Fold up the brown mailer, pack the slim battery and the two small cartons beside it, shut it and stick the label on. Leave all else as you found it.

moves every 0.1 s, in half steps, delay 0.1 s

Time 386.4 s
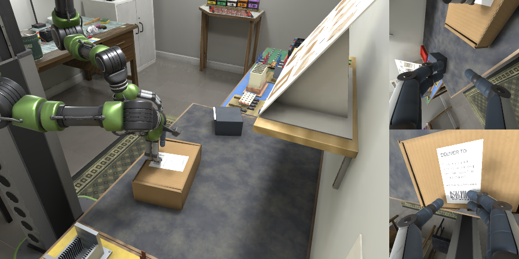C534 R476639429507597523475524406048t500470645i512535648m488535648e383583406 L468628468576565507436576494040t500529645i512472646m488472647e381580533

R486446404i500495499m500494498
R484462391m500494499
R483470389i500496500
R485476403
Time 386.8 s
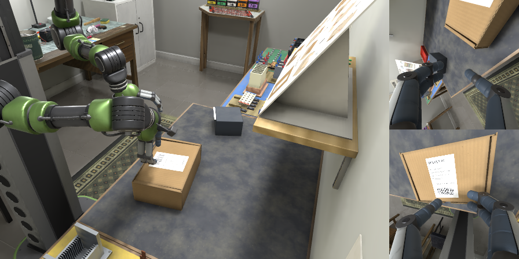C534 R474629414507597524474525406046t500468645i512532647m488532646e382583403 L468628468576565507436576494040t500529645i512472646m488472647e381580533

R488480420
R491488450
hold
hold
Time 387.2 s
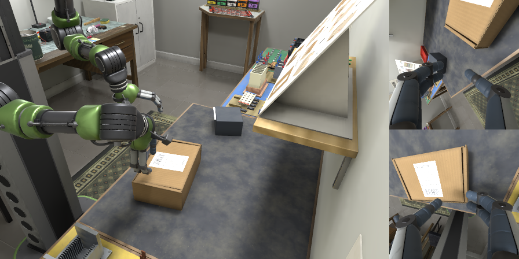C534 R472626401507597524474525406045t500468645i512530647m488531646e383583400 L468628468576565507436576494040t500529645i512472646m488472647e381580533

hold
hold
hold
hold
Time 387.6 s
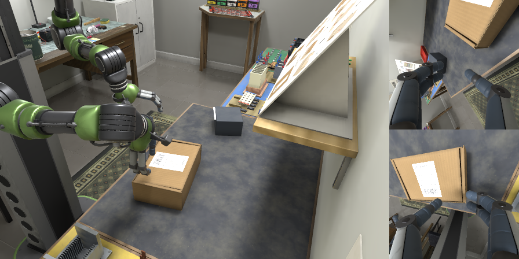C534 R472626401506597523474524406045t500468645i512530647m488531646e383583400 L468628468576565507436576494040t500529645i512472646m488472647e381580533

hold
hold
hold
hold
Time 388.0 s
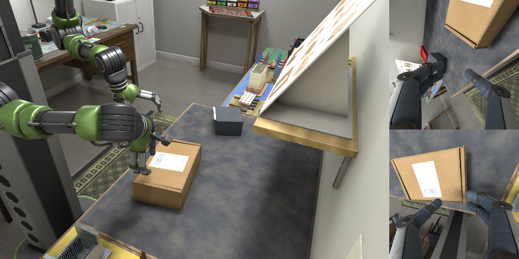C534 R472626401506597523474524406045t500468645i512530647m488531646e383583400 L468628468576565507436576494040t500529645i512472646m488472647e381580533

done
